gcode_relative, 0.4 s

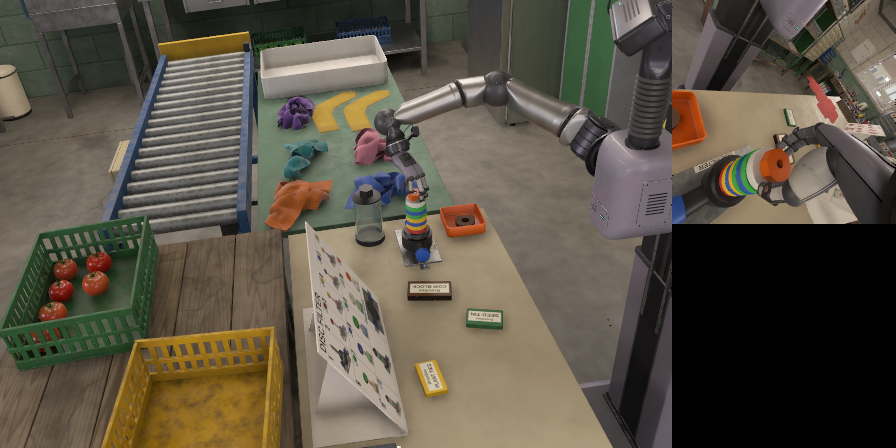R 494 -274 175, 0 0 -100, -39 92 0, 45, tips 12 10 104, 20 67 105, 5 68 106, -8 34 55. Base. Camera 750 1170 1093, -2 -83 -56, -99 10 -10

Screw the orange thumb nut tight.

G91 G1 X-0.1 Y-0.5 Z-0.1 A0.2 B0.0 C2.6 S18.3
M100 (thumb) 0.7 15.4 -2.6
M100 (index) -0.8 -6.9 -0.6
M100 (middle) 0.0 -7.1 -2.0
